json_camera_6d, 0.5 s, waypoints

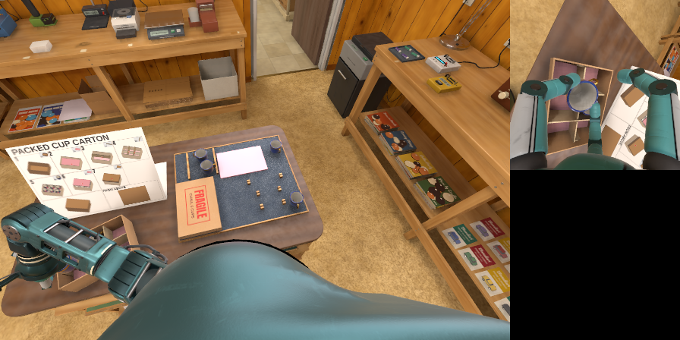R -575 257 630, -52 35 78, -23 -94 27, 61, tips 0 -33 153, 39 22 152, -33 19 155. Base. Camera 824, 0 -55 -83
{"arm": {"position": [-0.575, 0.257, 0.630], "rotation": [-0.824, 0.039, -0.566, -0.228, -0.936, 0.267], "gripper": 0.061, "thumb": [0.000, -0.033, 0.153], "index": [0.039, 0.022, 0.152], "middle": [-0.033, 0.019, 0.155]}, "base": [0.000, 0.000, 0.000]}

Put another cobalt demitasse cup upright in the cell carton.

{"arm": {"position": [-0.581, 0.266, 0.626], "rotation": [-0.829, 0.010, -0.559, -0.212, -0.931, 0.298], "gripper": 0.046, "thumb": [0.000, -0.029, 0.151], "index": [0.039, 0.022, 0.152], "middle": [-0.027, 0.015, 0.153]}, "base": [0.000, 0.000, 0.000]}
